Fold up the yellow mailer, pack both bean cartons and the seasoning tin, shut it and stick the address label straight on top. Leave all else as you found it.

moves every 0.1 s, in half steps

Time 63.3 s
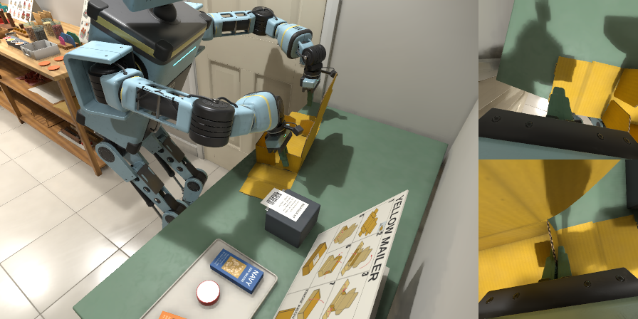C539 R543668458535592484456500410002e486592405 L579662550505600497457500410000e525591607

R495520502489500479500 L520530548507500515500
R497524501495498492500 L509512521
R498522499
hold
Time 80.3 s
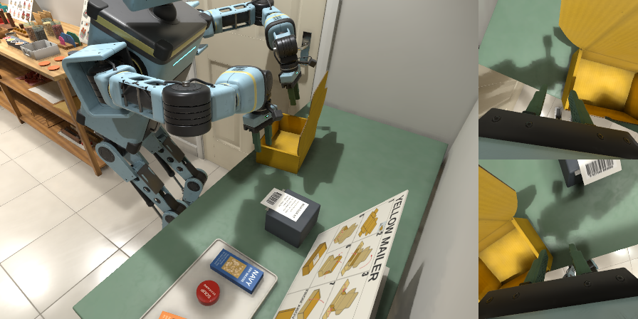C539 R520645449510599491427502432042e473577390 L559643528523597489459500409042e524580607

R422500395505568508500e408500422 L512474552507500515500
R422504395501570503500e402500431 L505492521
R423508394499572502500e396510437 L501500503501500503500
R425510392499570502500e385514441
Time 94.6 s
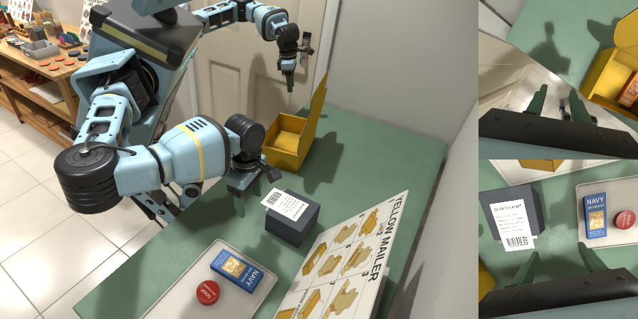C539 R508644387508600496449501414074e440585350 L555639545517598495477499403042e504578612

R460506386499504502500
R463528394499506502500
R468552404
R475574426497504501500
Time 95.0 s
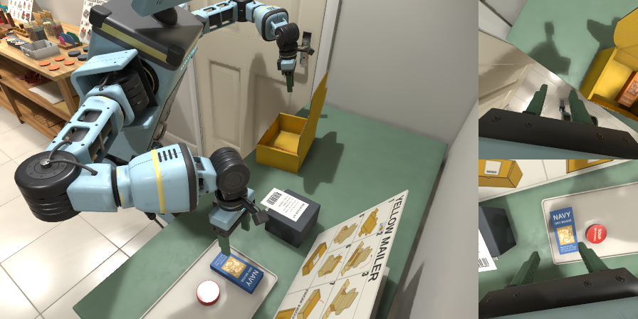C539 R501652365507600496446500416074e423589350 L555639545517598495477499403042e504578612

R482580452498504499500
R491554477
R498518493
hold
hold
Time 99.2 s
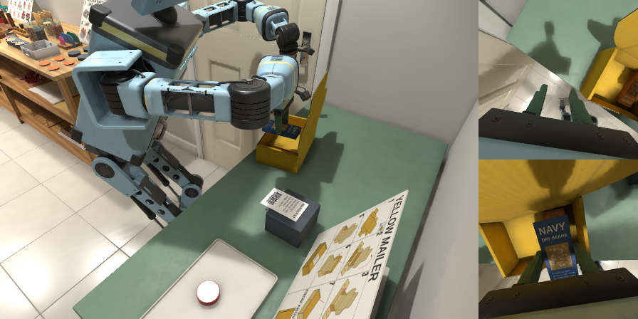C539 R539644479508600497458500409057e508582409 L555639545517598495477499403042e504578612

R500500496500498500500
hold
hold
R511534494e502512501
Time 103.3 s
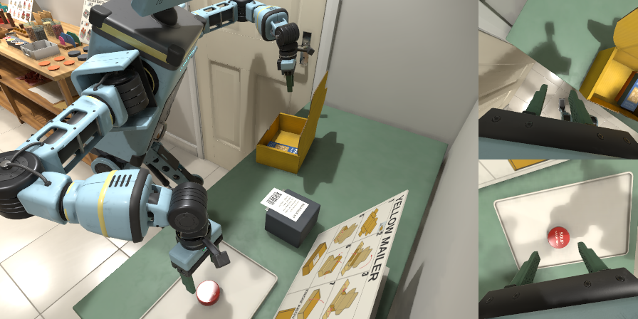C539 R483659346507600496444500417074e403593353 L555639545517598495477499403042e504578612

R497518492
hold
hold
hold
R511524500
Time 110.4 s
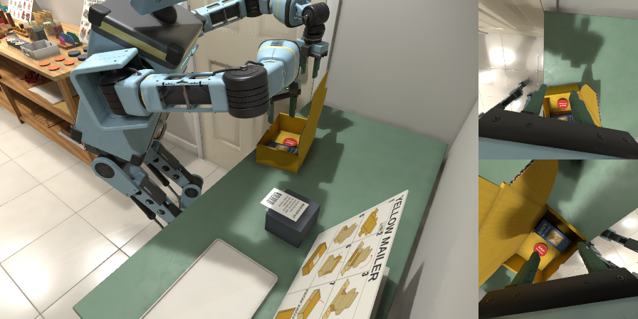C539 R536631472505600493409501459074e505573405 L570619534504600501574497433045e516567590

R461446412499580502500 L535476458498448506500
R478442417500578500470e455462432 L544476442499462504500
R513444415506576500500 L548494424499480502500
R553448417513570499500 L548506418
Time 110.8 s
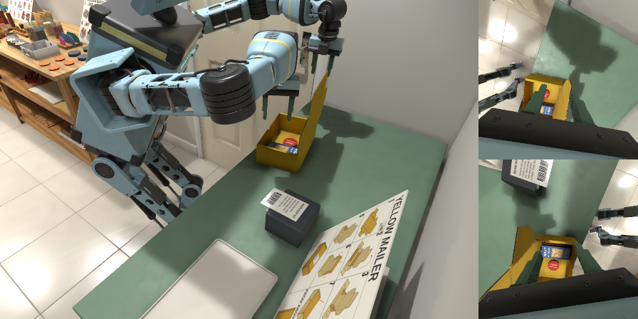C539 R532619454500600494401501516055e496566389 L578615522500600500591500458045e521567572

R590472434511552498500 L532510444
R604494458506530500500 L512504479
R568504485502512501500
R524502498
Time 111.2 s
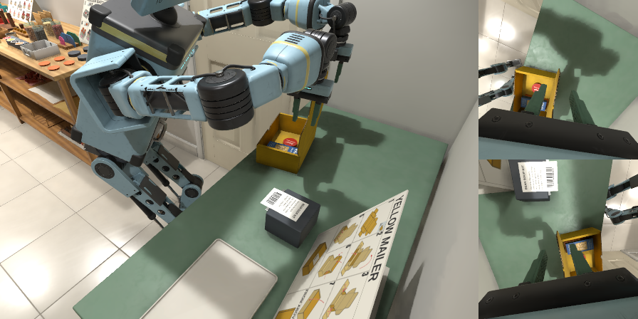C539 R549615444499600501409499542044e496568389 L583616515500600500591500458045e522568562

hold
hold
hold
hold
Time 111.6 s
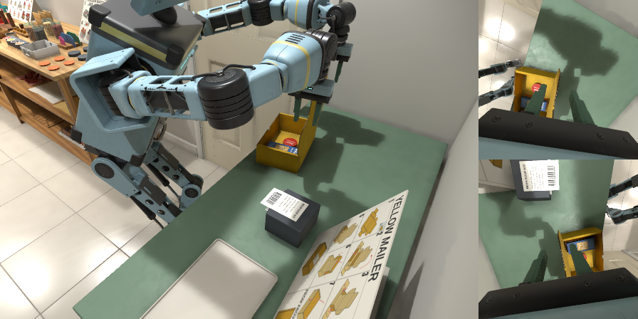C539 R550615444500600501409500542044e496568389 L582616515500600500590500457045e522568563

hold
hold
R500528506 L500528496
R499552513 L498554493
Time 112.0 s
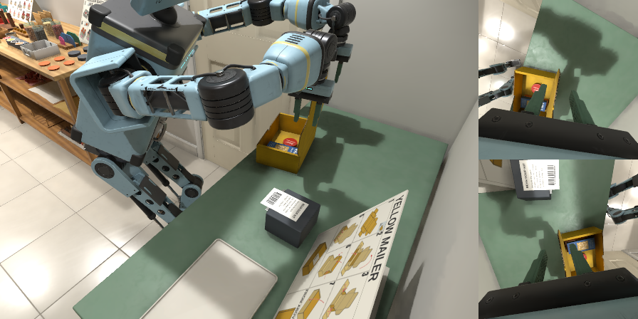C539 R550617445500600501409500542044e497569389 L582618515500600500590499457045e522569563

R498558510 L498560495
R499544504e503512499 L498544499
R497526501 L498524499
hold
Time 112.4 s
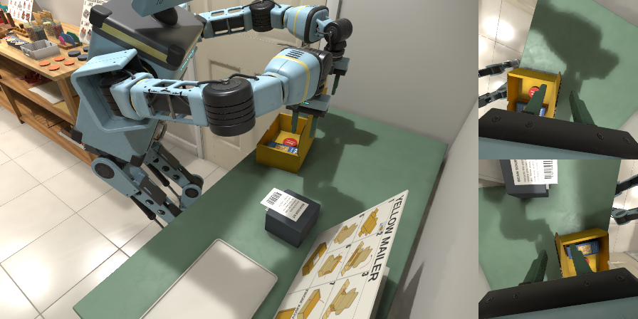C539 R549627446500600500409499542044e498573389 L582628514500600500590500457045e523574564

L500498500
R500500500500500500460 L500500500500500500460
R500502500500500500460 L500502500500500500460
R500502500500500500460 L500500500500500500460
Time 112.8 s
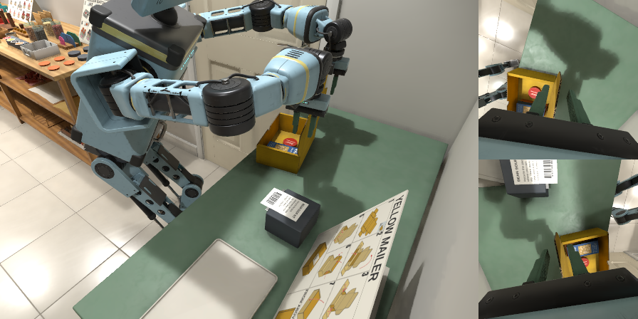C539 R549627446500600500409500542028e498573389 L582628514500600500590500457028e523574564

R500500500500500500472 L500500500500500500472
hold
hold
hold
hold
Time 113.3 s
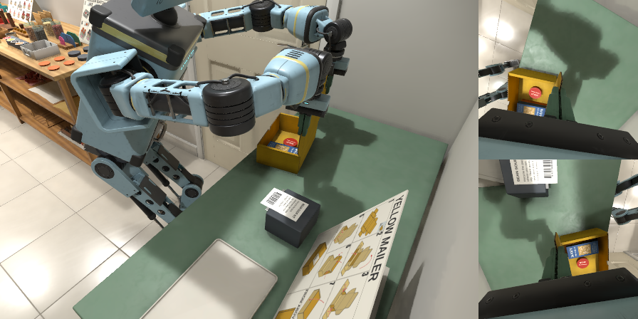C539 R549627446500600501409500542002e498573389 L582628514500600500590500457002e523574564

hold
hold
L503500499
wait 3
R492500503498522499505 L492500503500476500505
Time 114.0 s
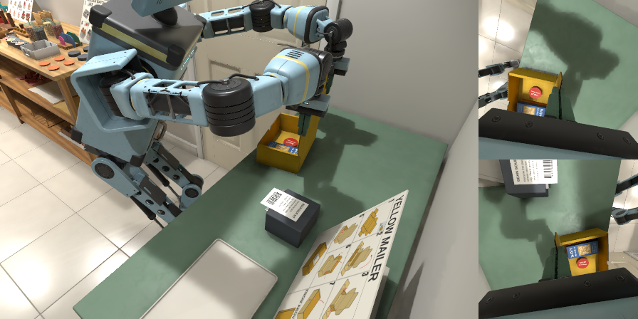C539 R549627446500600500409500542002e498573389 L582628514500600500590500457002e523574564

R485498507498546499500 L483500506500454500500
R483498511500554500500 L478500507500446500500
R484498513500554500500 L479500505500446500500
R485500516500554500500 L480500503500446500500
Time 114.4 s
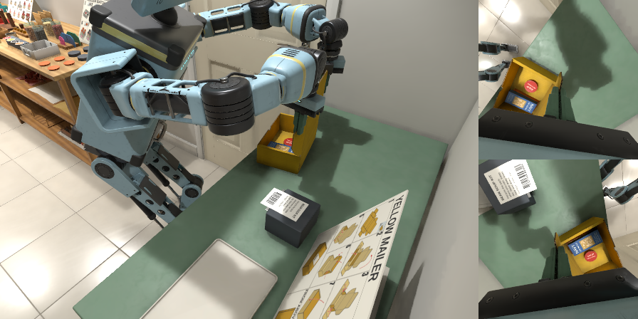C539 R546627448500600500430500572002e497572388 L578628515500600500600500493002e523573569

R485498516500554500500 L478500502500444500500e496484516
R487498517500556500500 L479500498502444501500
R491498518500556500500 L480500497502446501500
R493500519500556500500e505488515 L481502495502444501500
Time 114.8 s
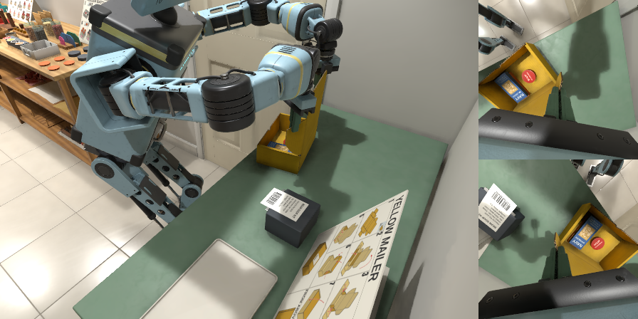C539 R543627452500600500465500594002e498571390 L574628514500600500594500533002e522570571

R494498521500554500500e505484515 L481500495500444500500
R496498522500554500500 L480500490500446500500
R498498521500556500500 L483502489502446501500
R501504520500554500500 L484506485502446501500
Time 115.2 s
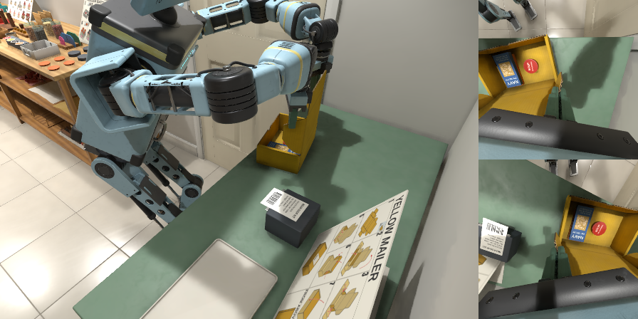C539 R542627457500600500505500600002e499568393 L570628513500600500573500568002e521568572

R503498520500554500500 L487500484500444500500
R505498521500554500500 L487500482500444500500
R505500521499552497500 L487502484499450497500
R490508520494532483500 L477510498493468485500
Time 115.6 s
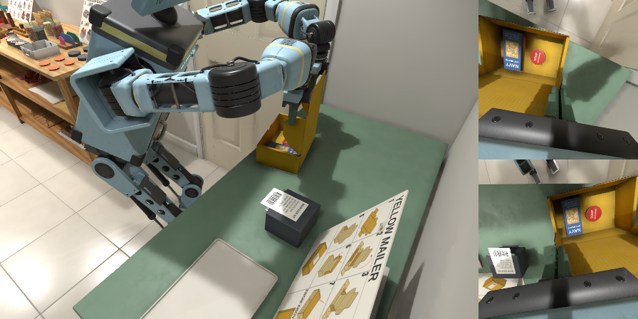C539 R543627461501600500544500590002e500567397 L567628509501600500540500591002e521567571

R471516519486510469500e495470509 L468520511485490471500
R462524522482500463500 L461528519482500463500e473490588
R462528522481500461500 L460536521480500462500e469492580
R465534519482500459500 L463542518480500462500e472506573
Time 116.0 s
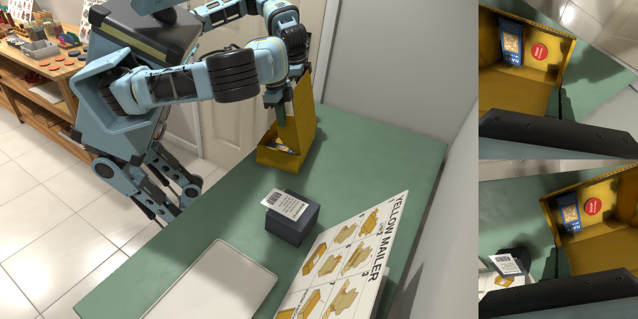C539 R536632465527595487548498588002e500561400 L560632512528595487536502593002e515564588

R466540517482498459500 L463548518481502461500
R473542515483498461500 L471550515480502462500
R475544514484500464500 L473552513483502466500
R483532511487500472500 L480542507486500475526
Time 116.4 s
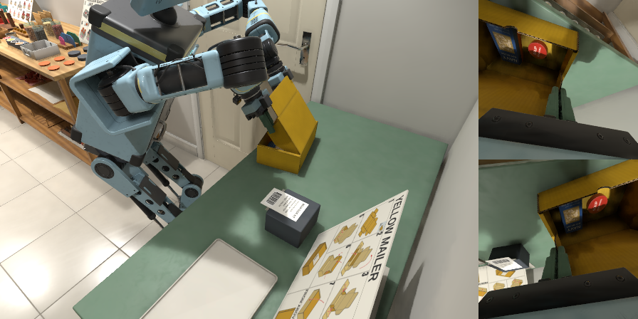C539 R529641467555580475547495588002e505561414 L553641515555579474537504593002e511572601

R493514508494500487500 L489524502494500489500
L498508499
R501500498
L490486520507504509500
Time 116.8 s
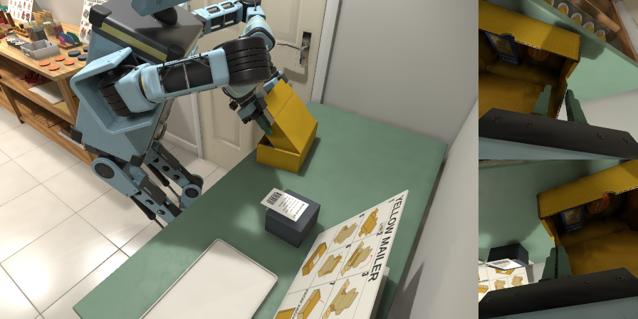C539 R529643468559576473546495589002e506562418 L552644515559576472537505593028e511576603

Re502502501 L476462557518510520500e460442536
L479452584525512531500e448444551
L499464594525506542500e458486548
L515478589522502545500e475508533
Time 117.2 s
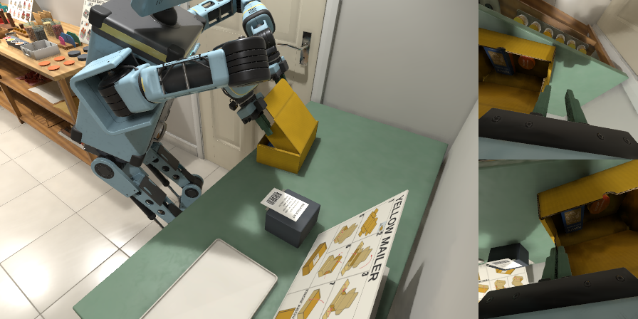C539 R528643468559576473546495589002e506562418 L549636531540590482542499591028e502568612

L514490554512502530500e491508514
L504496519
L501498503
hold
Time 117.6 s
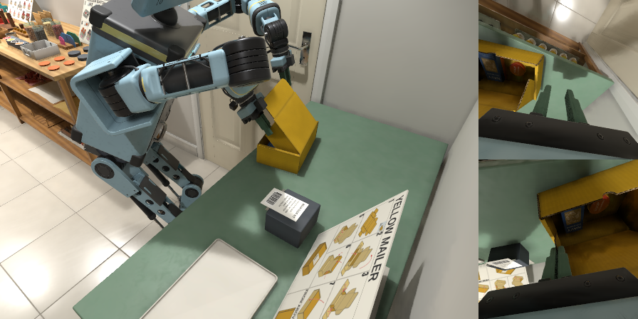C539 R529643468559576473546495589002e506562417 L550634538528595486543500590028e501569614

hold
hold
R500500500500500500490 L507478494509528499472
L513456488516558498500
L516446485519568496500
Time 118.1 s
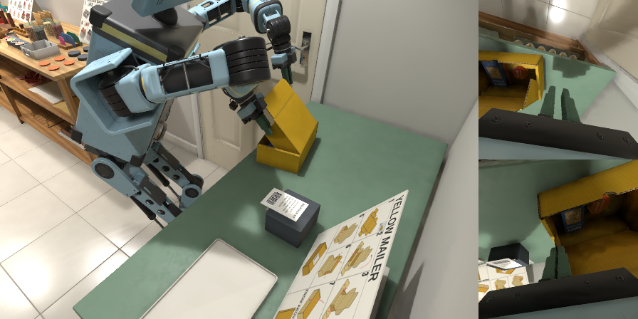C539 R529643468559576473546496589002e506562417 L552630537526596487561494579006e502567612

L518450487518568498500e511476476
L518448486518570498500e513474473
L518448486520570499500e513474471
L516452485520570497500
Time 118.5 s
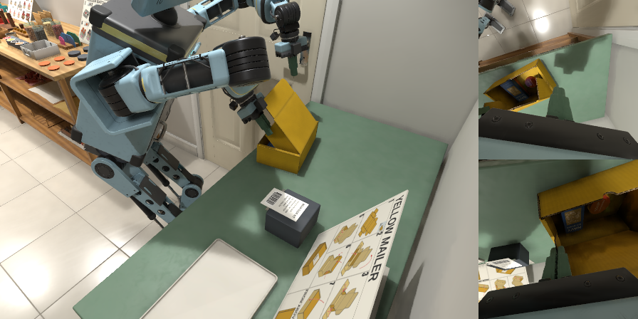C539 R529643468559576473546496589002e506562418 L556618534521597488592485537000e505562606

L510460478518568498500
L497470452515568499500
L484482425516568502500
L470496405516564504500e534482421
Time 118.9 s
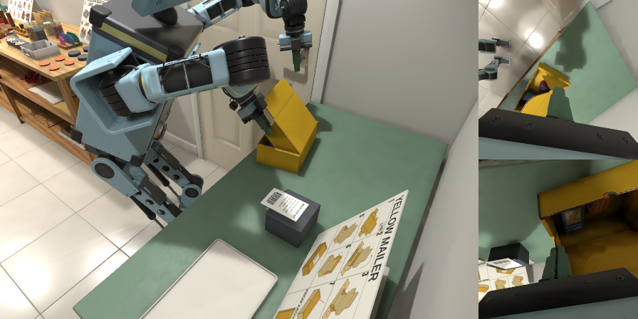C539 R529643468559576473546496589002e506562418 L555611524516598492597483484000e510559596

L461508401513556505500e531484418
L454520412507536503500
R500502500501500498526 L456528430
L472522461
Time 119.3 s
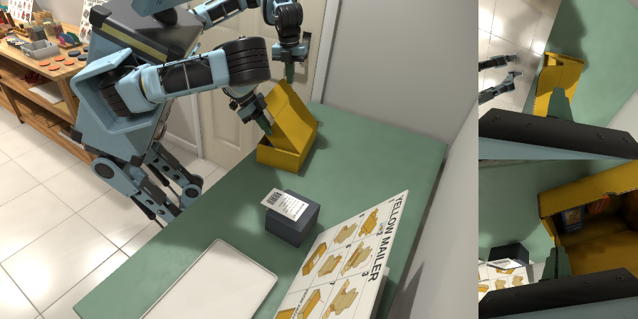C539 R528643468559576473546496589009e506562418 L546615505512599494589487457000e516557581

hold
hold
R494494498501500503500
R461472489502494518500e482468468
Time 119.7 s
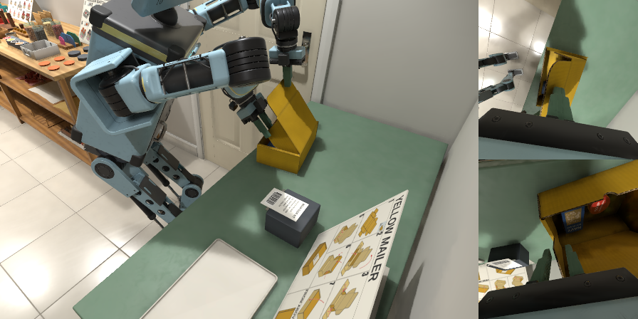C539 R528643468559576473546495589028e506562417 L545616503512599494589486457000e516557580

R428452475507488533500e464454433
R420456446514492546500e442458382
R427472421521498553500e426486352
R454486440516500536500e443502392
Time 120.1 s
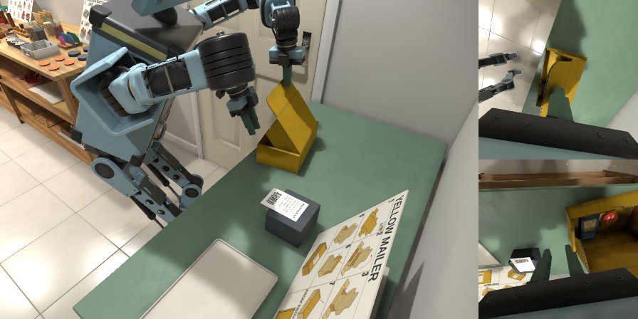C539 R513634457534593484542500591028e495555395 L545616504512599494589486458000e516557580

R483496478508498514500
hold
R499500502
L500502500
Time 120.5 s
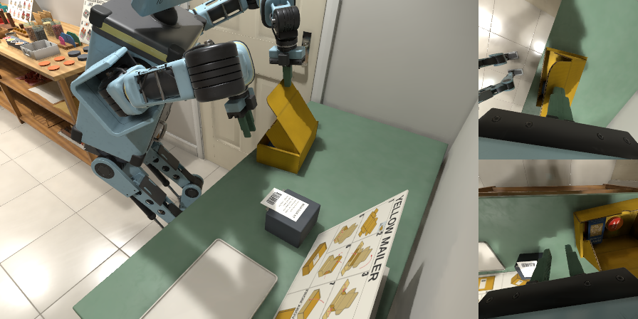C539 R510634455528595488541500591028e492555389 L545616504512599494590486458000e516557580

hold
R504502495 L496504499
R532514467502502507500 L477518500
R564530432506502513540 L454538502
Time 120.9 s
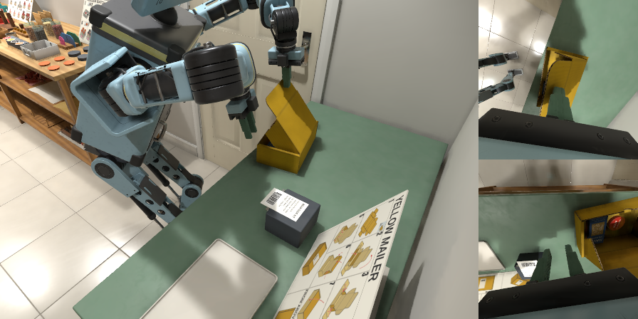C539 R513635452527596488542500591028e490557386 L543618504512599494589486458000e516558581

R589534423507500515540 L447550503
R601530432508500514540e486534469 L450556509
R609524443506500513540 L458560516
R612522453506500513540 L463564518e503522514
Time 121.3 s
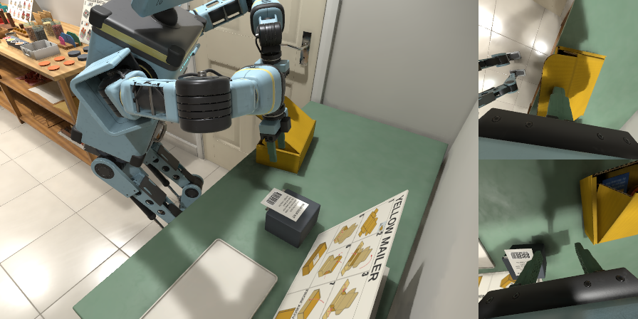C539 R534641437516599493542500591069e487566378 L532630505513599494589486458000e516562584

R613524479506500513540 L468566516500500500500e504520506
R609530512506500513527 L471570515
R591532558505500510500 L473580513
R570532597503500508500 L475588514
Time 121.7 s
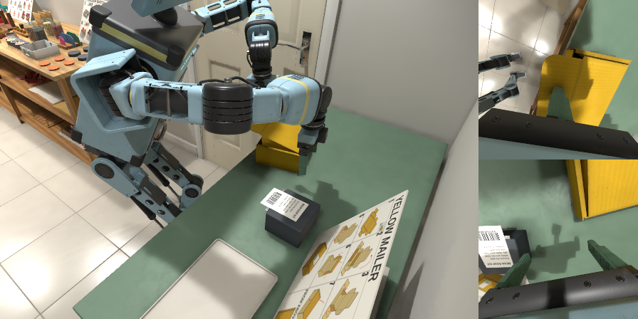C539 R557647439506600497542500591110e499573390 L526645508513599494589486458000e518568585

R556532616502500505500 L475586514
R551532620503500503500 L476576512e508538495
R542534619503500503500 L482562508
R530536617503500503500 L487552506
